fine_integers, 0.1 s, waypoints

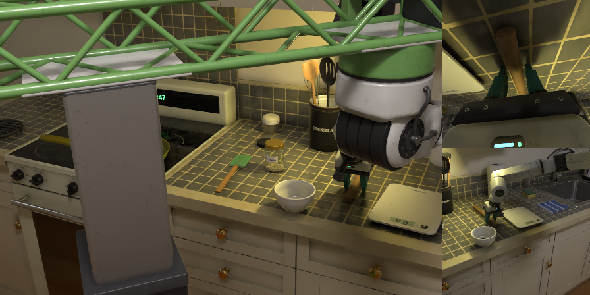R 616 522 17, 28 28 -92, -71 71 0, 39. Camera -144 -704 783, 26 87 -41, 95 -30 -4
61615,52218,1706,-10534,25404,2213,3878

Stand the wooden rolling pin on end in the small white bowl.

61624,52132,1730,-10420,25482,2167,0
